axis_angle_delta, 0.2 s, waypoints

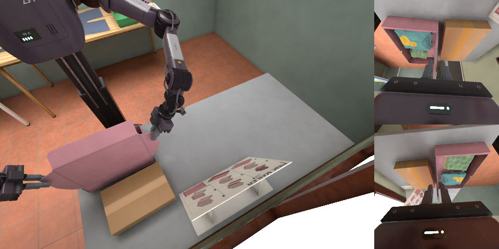R 496 -225 245, 4 60 -80, -100 2 -3, 18. L 507 210 245, 2 -60 -80, 100 -2 4, 18. Base. Camera 929 186 885, -51 23 -83, 47 88 -4

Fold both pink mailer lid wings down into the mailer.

right position: 0.1 0.0 0.0; rotation: -0.28 -0.88 -0.39 0.3; gripper: 1.5
left position: 0.0 0.1 0.0; rotation: 0.22 -0.98 0.03 0.8; gripper: 1.5
base: 0.0 0.1 0.0
